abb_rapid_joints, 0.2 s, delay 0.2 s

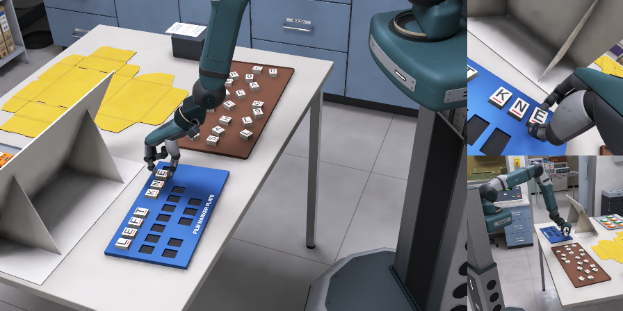R joints 13 68 98 -24 20, 631 -107 32, 11 19 -98, 87 -49 0, 12, tips 15 27 124, 15 65 125, 6 45 63. Torso joints 788. Base. Camera 689 1049 937, -16 -78 -61, -97 23 -5
MoveAbsJ [13.2,67.8,97.6,-24.4,20.5], vmax, fine, tool0;
g_MoveTo 12.4;
Set_thumb [15.3,27.4,124.4];
Set_index [15.5,65.2,125.2];
Set_middle [6.4,44.5,62.6];
Set_torso [787.7];
Set_base [0.0,0.0,0.0];

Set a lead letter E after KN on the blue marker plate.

MoveAbsJ [13.2,68.5,97.0,-24.6,20.5], vmax, fine, tool0;
g_MoveTo 0.0;
Set_thumb [16.0,37.0,122.3];
Set_index [16.3,56.2,123.1];
Set_middle [6.4,44.6,62.5];
